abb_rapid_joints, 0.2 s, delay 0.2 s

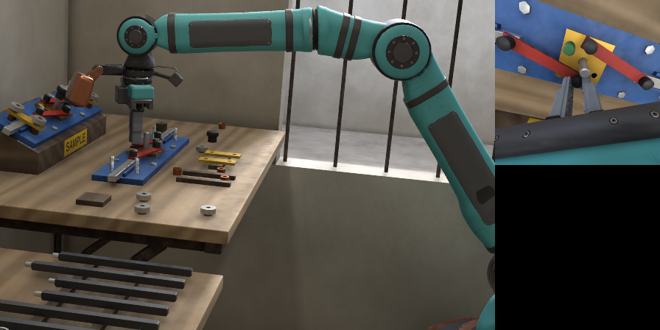R joints -13 30 66 0 84 -23, 927 196 47, 0 0 -100, -59 81 0, 15. Camera 250 1839 447, 24 -94 -24, -96 -26 7
MoveAbsJ [-12.7,29.6,66.0,0.2,84.0,-23.4], vmax, fine, tool0;
g_MoveTo 14.7;

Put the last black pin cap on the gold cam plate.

g_MoveTo 29.7;
